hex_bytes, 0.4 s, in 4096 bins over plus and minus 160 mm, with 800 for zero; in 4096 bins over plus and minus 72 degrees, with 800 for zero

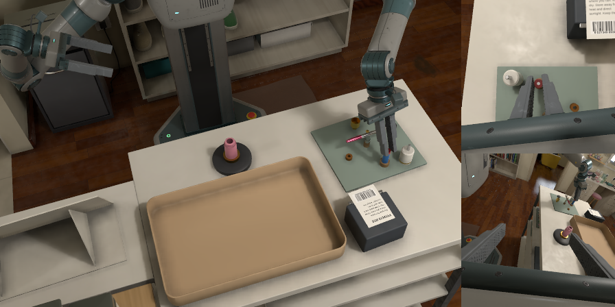R -433 1034 1139, 90 44 9, 20 -22 -95, 128. L 349 1228 920, 19 92 -36, -88 0 -47, 16. Base. Camera 2189, -6 80 60, 100 8 0

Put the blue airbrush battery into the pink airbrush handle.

80080080080080080000087B86D6437F17FB827FF5800800800
